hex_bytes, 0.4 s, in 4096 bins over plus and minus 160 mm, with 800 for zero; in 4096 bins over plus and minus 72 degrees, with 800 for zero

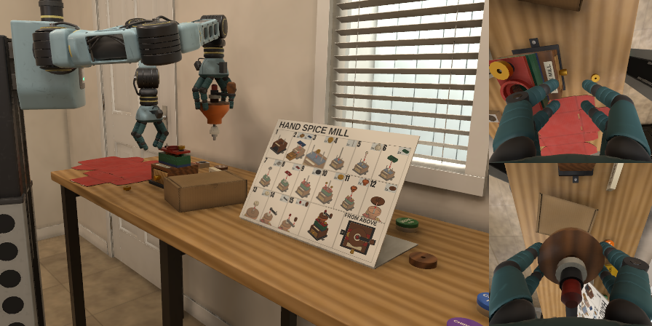R -89 104 1295, 0 100 0, 75 0 67, 76, tips 18 -45 131, 19 47 131, -19 47 131, -19 -45 131. L -316 252 1444, -1 100 2, -82 0 -57, 32, tips 18 24 131, 19 -25 131, -19 -24 131, -19 24 131. Base. Camera 406, 0 21 98, 100 -1 0

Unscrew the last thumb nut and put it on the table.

8008008008008008007338008008008008008008008008008008008008284C57128317E0CAEB4E800800800800800800800800800800800800800800800
